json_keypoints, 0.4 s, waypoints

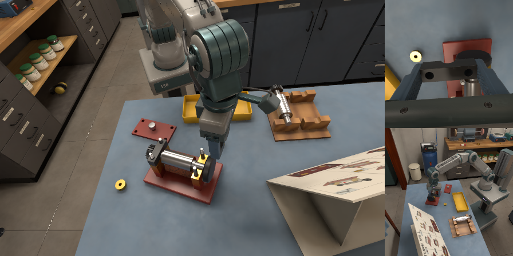R 690 -14 155, 1 -1 -100, 76 -65 1, 71. Camera 947 -120 548, -62 11 -77, 32 94 -12
{"arm": {"points": [689.2, -12.5, 274.9, 655.4, 15.8, 154.3, 725.2, -43.2, 155.5]}}

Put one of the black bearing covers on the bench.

{"arm": {"points": [681.3, 43.3, 213.5, 651.2, 68.6, 93.0, 713.5, 16.0, 94.0]}}
